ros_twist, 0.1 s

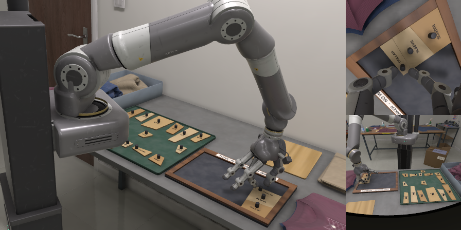R 620 -170 52, -2 1 -100, -98 22 3, 22, tips 0 -24 176, 30 123 158, 0 21 178, -30 124 158. Base. Camera -195 -849 713, 49 77 -40, 86 -51 8

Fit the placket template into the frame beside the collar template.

twist: {linear: {x: -0.055, y: 0.095, z: 0.039}, angular: {x: 0.01, y: 0.00, z: -0.18}}
gripper: {position: 0.022}
thumb: {thumb_x: 0.000, thumb_y: 0.000, thumb_z: 0.000}
index: {index_x: 0.000, index_y: 0.000, index_z: 0.000}
middle: {middle_x: 0.000, middle_y: 0.000, middle_z: 0.000}
ring: {ring_x: 0.000, ring_y: 0.000, ring_z: 0.000}
cmd_vel: {linear: {x: 0.000, y: 0.000}, angular: {z: 0.00}}
